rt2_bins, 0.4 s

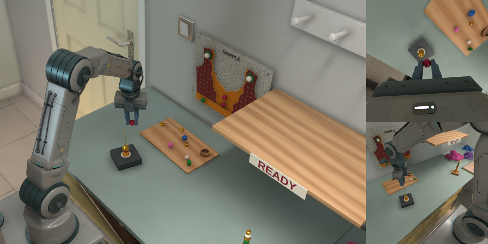R 493 142 1046, 2 0 -100, 68 -73 2, 20. Base. Camera -308 -917 2101, 56 55 -62, 73 -68 4

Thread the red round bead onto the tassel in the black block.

0 115 135 125 129 128 120 255 128 128 128
